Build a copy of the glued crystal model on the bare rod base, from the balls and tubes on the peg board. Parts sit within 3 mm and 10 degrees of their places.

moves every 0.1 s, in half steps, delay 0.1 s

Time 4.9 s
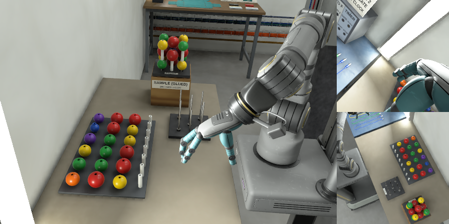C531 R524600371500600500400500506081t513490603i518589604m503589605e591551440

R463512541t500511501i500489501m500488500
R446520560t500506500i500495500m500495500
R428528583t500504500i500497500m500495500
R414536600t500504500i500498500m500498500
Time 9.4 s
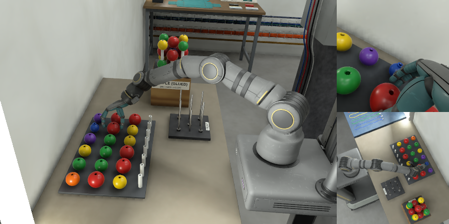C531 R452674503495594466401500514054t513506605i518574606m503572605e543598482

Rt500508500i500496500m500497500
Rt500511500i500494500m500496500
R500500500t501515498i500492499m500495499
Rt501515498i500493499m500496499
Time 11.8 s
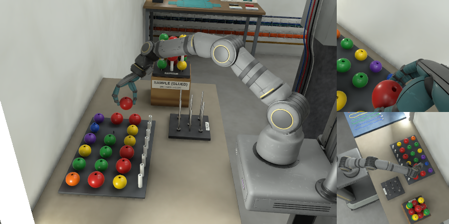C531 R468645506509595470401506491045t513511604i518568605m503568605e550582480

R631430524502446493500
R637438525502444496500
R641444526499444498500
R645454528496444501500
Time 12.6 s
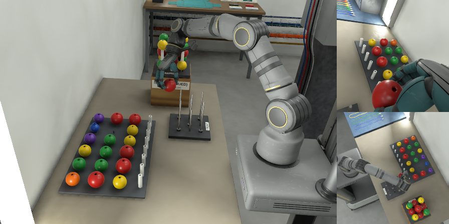C531 R510630514523595479420507441045t513511604i518568605m503568605e566570483

R618518527488468505500
R589524520490478503500
R560524513493484501500
R533518509
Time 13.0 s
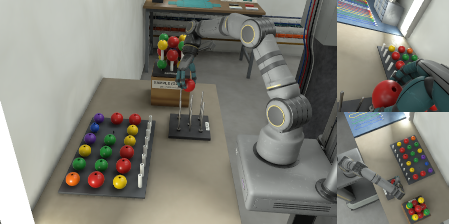C531 R527632518524594477430501429045t513511604i518568605m503568605e572569486

hold
hold
hold
hold
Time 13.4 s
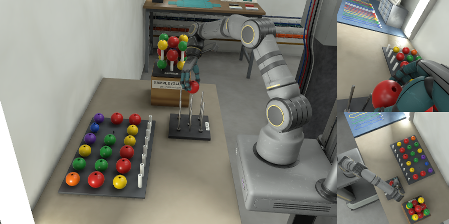C531 R530634519525594477432500427045t513511604i518568605m503568605e573569487

hold
R502508499
R503514497
R503522497
R502524499
R500532500
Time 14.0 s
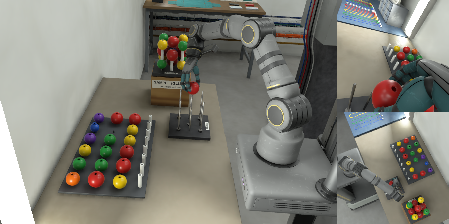C531 R531635519525594477432500427045t513511604i518568605m503568605e573570487

R500542500
R500560500
R500576500
R499592498
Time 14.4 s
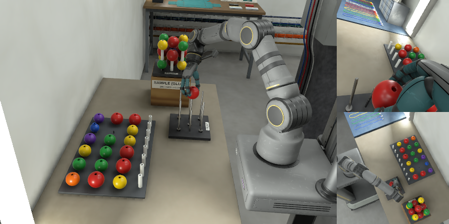C531 R531641519525594477432500427045t513511604i518568605m503568605e572571489

R499600498i498491499m501493498
R499598498
R499590498
R500570500
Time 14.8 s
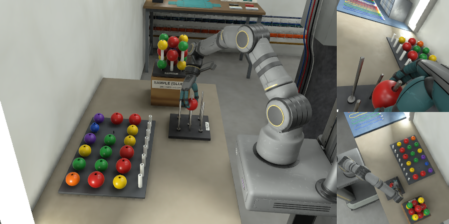C531 R531655519525594476432500427045t513511604i517568605m503568605e571576492

R500550500
R500530500
hold
hold
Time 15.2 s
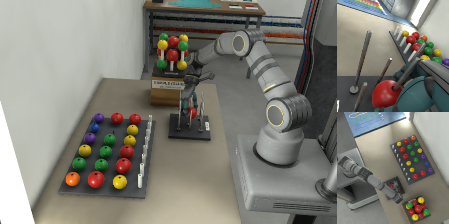C531 R531664519525594477432500427045t513511604i517568605m503568605e569580495

hold
hold
R499496498t500513498i500493499m501494499
R499494498t500504500i500498500m500498500
R499492498t500499500i500501500m500501500
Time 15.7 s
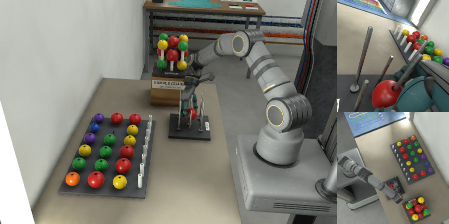C531 R531665519525594477432500427045t513511604i517568605m503568605e569580495

R500490500t500499500i500501500m500501500
R500482500t500499500i500502500m500502500
R500470500t500498500i500503500m500502500
R500446500t500496500i500504500m500504500
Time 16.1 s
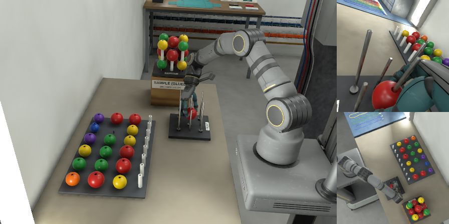C531 R531664519525594477432500427049t513509604i517570605m503570605e569580495

R500420500m500503500
R500392500
R497374500
R491378495500500503500i501500500
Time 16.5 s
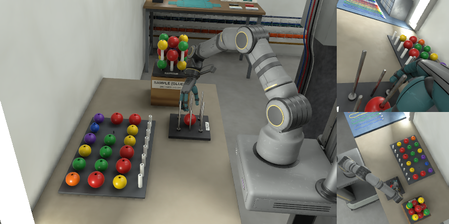C531 R531654519525594477432500427055t513505604i517573605m503574605e571575492

R477394491501502504500t500504500i501497500m500497500
R448420475504506507500t500509500i500491500m500492500
R420442460507508512500t500512500i500487500m500488500
R393472443512512518500t500512500i500488500m500488500
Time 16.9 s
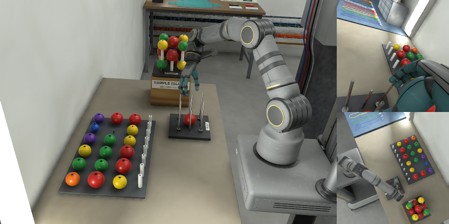C531 R528638518523595477431500427049t513509604i518570605m503571605e573570487

R377500430515514521500t500501500i500499500m501500500
R374530423519516523500t500506499i500497499m500499499
R375552421521516522500t500502500i500497500m500496500
R383572421522514521500t500503500m500495500
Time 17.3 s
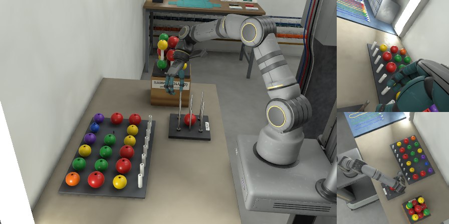C531 R512635509513598483427498432033t513517604i518561605m504563605e571566482

R389584425522514518500t500502500m500496500
R407590434521512513500t500505500i500498500m500499500
R426590447519510510500t500501500i500499500m500499500
R448576462514508507500t500503500i500497500m500499500
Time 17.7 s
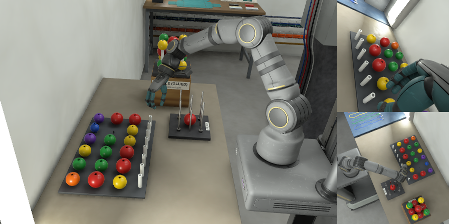C531 R494647499503600493422498437024t513521604i518557605m504558605e567566478

R468560477509506505500t500499500i500501500
R485538489i500501500
hold
R499508498503500500500
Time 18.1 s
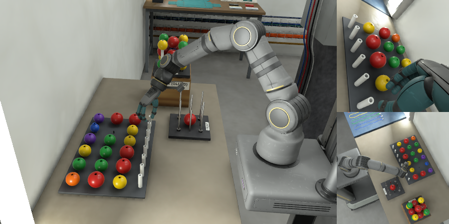C531 R488657494500600499420499440022t513522604i518557605m504557605e563568478

R499502498
hold
hold
R500506500
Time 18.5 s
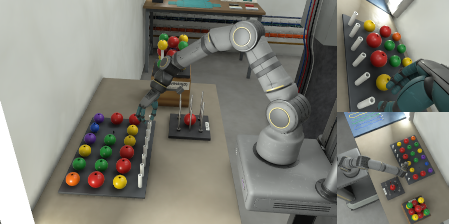C531 R488658494500600500420500440023t513522604i518557605m504557605e563568478

R500516500
R500536500
R500552500
R498558501e480526517
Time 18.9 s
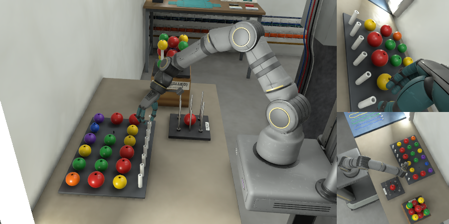C531 R488659494500600500420500440023t513521604i518557605m504557605e562569478

R498556501t500502500i500498500m500498500e480524514
R500544500i500499500m500499500
R500532500t500506499i500496499m500499500
Rt500503500i500497500m500497500
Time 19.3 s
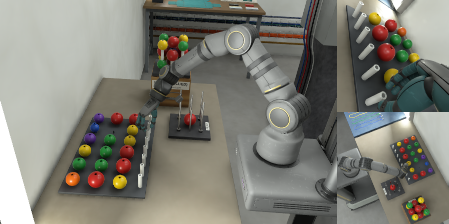C531 R487668494500600500420500440021t513523604i518556605m504556605e559573481

Ri500498500m500499500
Rt500499500m500499500
Rt500501500i500499500
R500500500t500505499i500497499m500498500
Rt500503500i500496500m500496500
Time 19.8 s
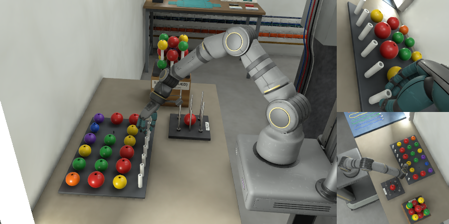C531 R487670494500600500420500440015t513526604i518553605m504554605e559574481

Rt500503500m500496500
Rt500497501i500502501m500496501
Rm500495500
Rm500495500
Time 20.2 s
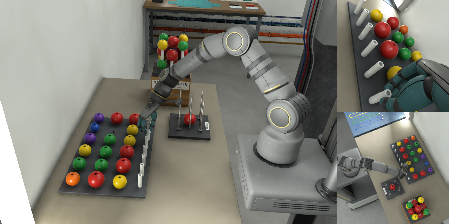C531 R487670494500600500420500440011t513527604i518552606m504550606e559574481

Rm500494500
Rm500495500
Rt500505499i500496499m500500499
Rt500503500m500498500
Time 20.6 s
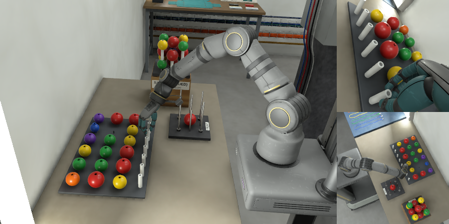C531 R487670494500600500420500440010t513526605i518553606m504543606e559574481

Rt500506500i500494500
Rt500501500i500499500m500501500
Rt500505498i500498499m500500499
Rt501506498i500496498m500499499
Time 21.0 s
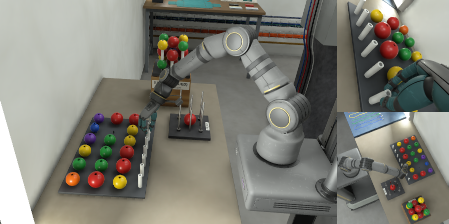C531 R487670494500600500420500440006t513528605i518551606m504543605e559574481

Rt501508498i500494498m500497499
Rt501506498
hold
Ri499494498
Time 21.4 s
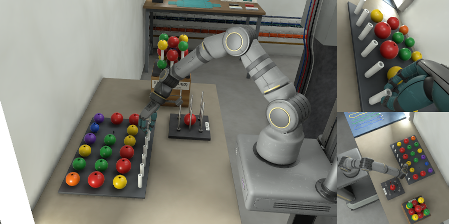C531 R487670494500600500420500440003t512530604i519551605m504541604e559574481

hold
hold
R500492500
R500482500
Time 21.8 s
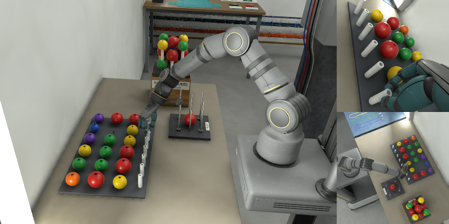C531 R487670494500600500420500440003t512530604i518551605m504541604e559574481

R500466500
R500452500
R500432500
R503414503
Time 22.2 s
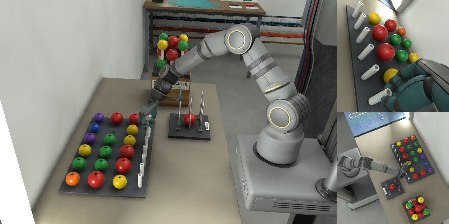C531 R487665494500600500420500440003t512530604i518550605m504541604e560572480

R516402513503498497500
R532396526506498495500
R550394542509496495500
R564394556511494494500
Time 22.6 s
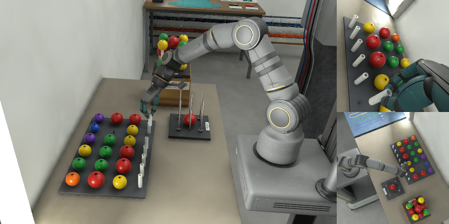C531 R490651496501600502421502439003t512530604i518550605m504541604e564566476

R578398566
R585404572505492496500
R592412580500492497500
R598422585496492501500
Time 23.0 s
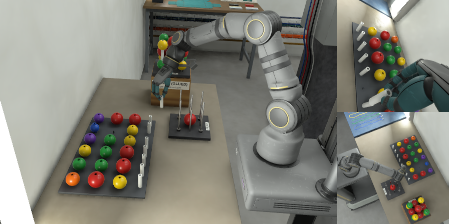C531 R501636505503600506422506437003t512530604i518550605m504541604e571560472

R605438592491492502500
R607452596488494505500
R607476596490494503500t502505499
R602496592493496504500
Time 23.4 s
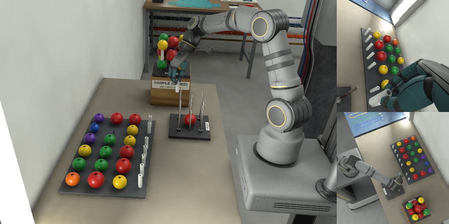C531 R516627519501600502425502434003t512530604i518550605m504541604e576560475

R585520578
R564538559
R539556535
R520566518
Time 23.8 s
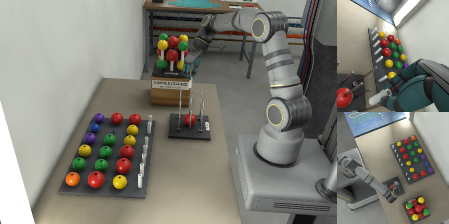C531 R529629530500600500426500433003t513530604i518550605m504540604e579563481

R508562506
R501550502
R500532500
hold
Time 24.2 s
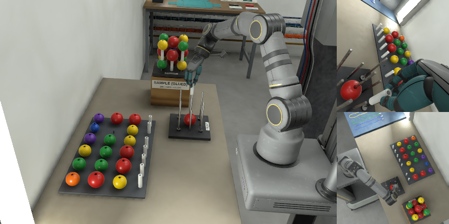C531 R531638531500600500426500433003t513530604i518550605m504540604e579565484

hold
hold
hold
R499506498497500500500
R497512497494500499500
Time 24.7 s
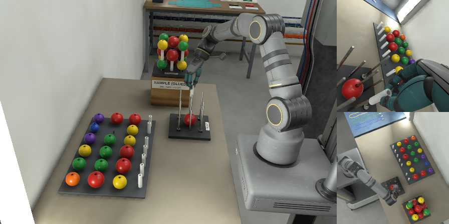C531 R531640531500600500426500433003t513530604i518550605m504540604e578565485

R497518497
R499522498
R499524498
R500526500
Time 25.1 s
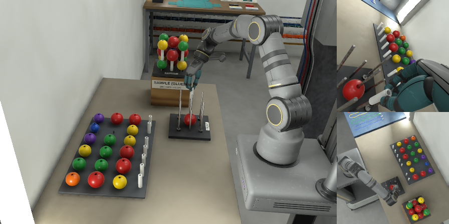C531 R531642531500600497426498433003t513530604i518550605m504540604e578566486

R497538500
R498552501
R499574498
R499592498
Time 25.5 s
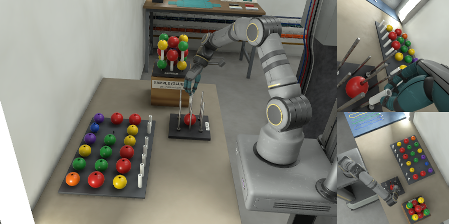C531 R530648531500600497426498433003t513530604i518550605m504540604e577568488

R499600498
R499596498
R499578498
R499556498
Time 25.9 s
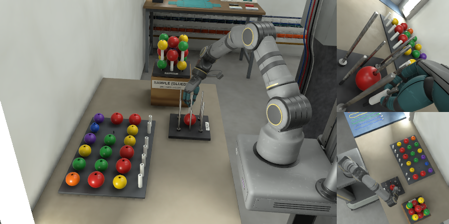C531 R530662531500600497426498433003t513529604i518550605m504540604e576573492

R500532500
R500516500
hold
hold
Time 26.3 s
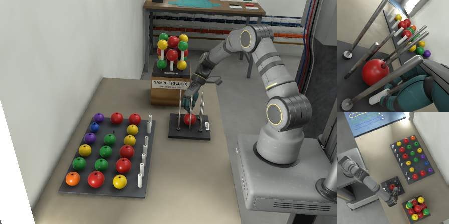C531 R530668531500600497426498433003t513529604i518550605m504540604e575576495

hold
R499498498t501505499i499496499
R499494498t500502500i500499500
R499492498t500499500i500501500
R500490500t500499500m500502500
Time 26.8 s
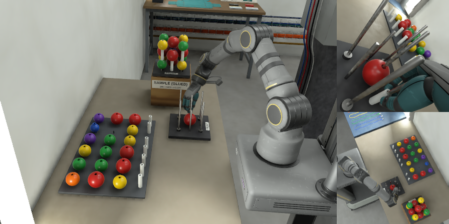C531 R530668531500600497426498433004t513529605i518551605m504540604e575576495

R500484500t500498500i500502500m500503500
R500472500t500498500i500503500m500504500
R498450501t500496500i500504500m500507501
R497426500t500498500i500502500m500510501
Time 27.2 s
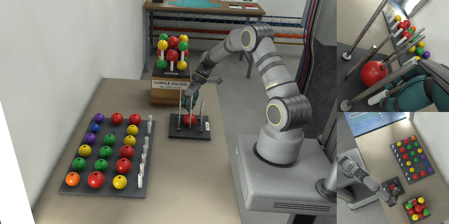C531 R531666531500600497426498433009t513527605i518553605m504543604e575575494

R497396500i500499500m500509501
R499376498i500499500
R496372498
R490384498t500498500i500502500m500502500
